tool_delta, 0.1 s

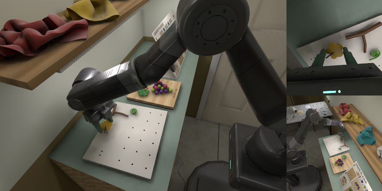R -191 518 379, 0 100 0, 55 0 83, 52. Base. Camera 583, -4 69 72, 100 6 0

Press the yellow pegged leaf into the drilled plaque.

R500500499500500500490 B500500500
